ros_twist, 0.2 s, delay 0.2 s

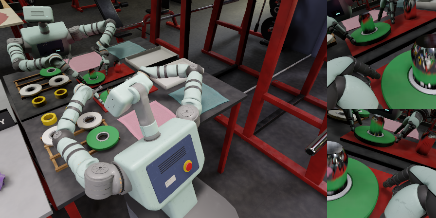R 681 -247 38, 13 48 -87, 97 -26 0, 58, tips 13 -8 104, 13 88 104, 5 37 60. L 719 -92 37, -10 -48 -87, -98 20 0, 58, tips 12 9 104, 13 -86 105, 5 -37 60. Base. Camera -336 383 840, 57 -53 -63, -69 -72 -1

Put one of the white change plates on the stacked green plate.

right_twist: {linear: {x: -0.015, y: 0.109, z: 0.163}, angular: {x: 0.00, y: 0.00, z: 0.02}}
right_gripper: {position: 0.061}
right_thumb: {thumb_x: 0.000, thumb_y: 0.000, thumb_z: 0.000}
right_index: {index_x: 0.000, index_y: 0.000, index_z: 0.000}
right_middle: {middle_x: 0.000, middle_y: 0.000, middle_z: 0.000}
left_twist: {linear: {x: -0.023, y: 0.104, z: 0.032}, angular: {x: 0.00, y: 0.00, z: 0.03}}
left_gripper: {position: 0.061}
left_thumb: {thumb_x: 0.000, thumb_y: 0.000, thumb_z: 0.000}
left_index: {index_x: 0.000, index_y: 0.000, index_z: 0.000}
left_middle: {middle_x: 0.000, middle_y: 0.000, middle_z: 0.000}
cmd_vel: {linear: {x: 0.000, y: 0.000}, angular: {z: 0.00}}
